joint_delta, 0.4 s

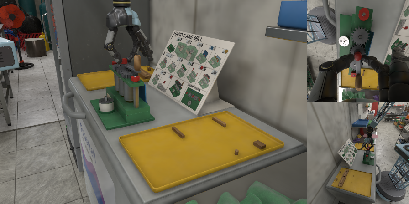R joints 26 21 1 128 -1 32 -8, 509 -205 1074, -1 0 -100, 97 -26 -1, 18, tips 0 -22 175, 30 106 172, 0 19 177, -30 94 176. Torso joints 630. Base. Camera -67 -924 1286, 65 65 -39, 70 -71 0

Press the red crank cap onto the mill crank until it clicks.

R500495500500500506499487t500505499i500503498m500492498r500500500 B500500500
